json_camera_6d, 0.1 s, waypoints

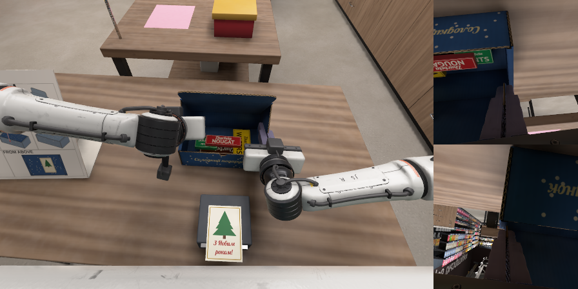R 134 -47 584, 5 -56 82, -100 -6 2, 2. L -87 -59 574, 2 -17 99, -100 1 2, 2. Base. Head 0 55. Camera 551, 0 -58 -82
{"right": {"position": [0.134, -0.047, 0.584], "rotation": [-0.035, 0.824, 0.565, -0.998, -0.056, 0.020], "gripper": 0.002}, "left": {"position": [-0.087, -0.059, 0.574], "rotation": [0.010, 0.986, 0.166, -1.000, 0.006, 0.023], "gripper": 0.002}, "base": [0.000, 0.000, 0.000], "head": [0.001, 0.959]}

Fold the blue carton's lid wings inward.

{"right": {"position": [0.135, -0.045, 0.588], "rotation": [-0.038, 0.837, 0.546, -0.998, -0.061, 0.025], "gripper": 0.000}, "left": {"position": [-0.087, -0.051, 0.580], "rotation": [-0.016, 0.960, 0.281, -0.999, -0.025, 0.028], "gripper": 0.020}, "base": [0.000, 0.000, 0.000], "head": [0.009, 0.953]}
